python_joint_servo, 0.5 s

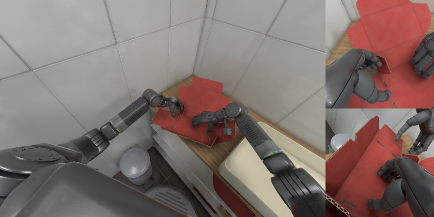R joints 47 17 -53 65 76 -68 -61, 493 -33 817, 1 0 -100, 1 100 0, 60, tips 16 8 125, 21 83 125, 4 83 125, -13 85 122, -27 87 110. L joints 26 26 -29 92 43 -57 29, 521 119 861, -4 -46 -89, -100 10 0, 60, tips 15 -10 124, 21 -84 125, 4 -84 125, -12 -85 122, -27 -87 109. Torso joints 361. Base. Head 22 50. Camera 63 30 1449, 59 24 -77, 38 -93 0
right.servo_j([0.819, 0.290, -0.926, 1.140, 1.327, -1.186, -1.064])
right.gripper.move(0.060)
right.move_thumb(0.016, 0.008, 0.125)
right.move_index(0.021, 0.083, 0.125)
right.move_middle(0.004, 0.083, 0.125)
right.move_ring(-0.013, 0.085, 0.122)
right.move_little(-0.027, 0.087, 0.110)
left.servo_j([0.451, 0.458, -0.508, 1.599, 0.750, -1.002, 0.512])
left.gripper.move(0.060)
left.move_thumb(0.015, -0.010, 0.124)
left.move_index(0.021, -0.084, 0.125)
left.move_middle(0.004, -0.084, 0.125)
left.move_ring(-0.012, -0.085, 0.122)
left.move_little(-0.027, -0.087, 0.109)
torso.move(0.361)
base.move(0.000, 0.000, 0.000)
head.move(0.385, 0.874)

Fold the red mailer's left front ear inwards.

right.servo_j([0.808, 0.288, -0.927, 1.124, 1.328, -1.176, -1.081])
right.move_thumb(0.015, 0.009, 0.124)
right.move_index(0.021, 0.084, 0.125)
right.move_middle(0.004, 0.084, 0.125)
left.servo_j([0.467, 0.520, -0.471, 1.517, 0.881, -0.969, 0.388])
left.move_thumb(0.014, -0.009, 0.124)
left.move_index(0.021, -0.085, 0.125)
head.move(0.387, 0.874)
